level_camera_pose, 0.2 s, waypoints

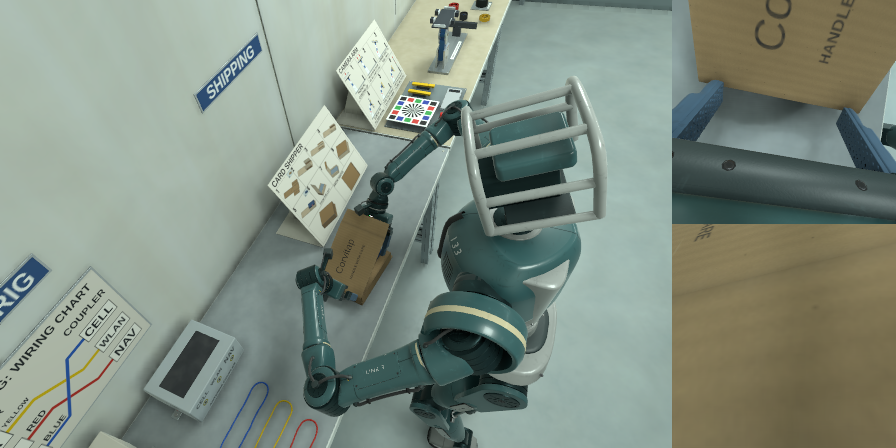R -37 1107 802, -30 82 -49, -85 0 52, 110. L -134 1108 646, 23 90 36, 85 0 -53, 109. Base. Camera 1168, -10 77 63, 99 12 0
R491777450470582451415500552110 L467777412523590536585500447109 B500500500

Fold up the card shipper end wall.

R491779450470582452415500552110 L470774417523590536584500446109
